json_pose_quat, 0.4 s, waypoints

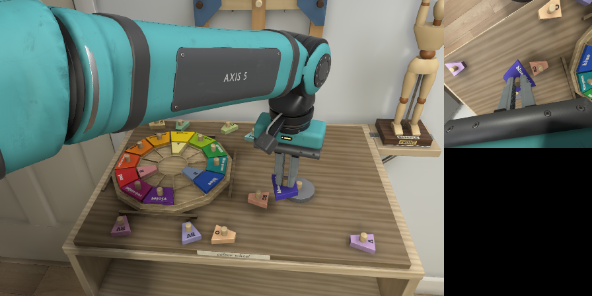R 584 -276 99, 0 -1 -100, 16 99 -1, 10. Camera 81 -276 541, 78 18 -60, 20 -98 -4
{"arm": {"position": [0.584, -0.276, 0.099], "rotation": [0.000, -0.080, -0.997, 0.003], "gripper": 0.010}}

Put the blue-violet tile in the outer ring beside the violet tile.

{"arm": {"position": [0.582, -0.201, 0.099], "rotation": [0.000, 0.289, -0.957, 0.002], "gripper": 0.000}}
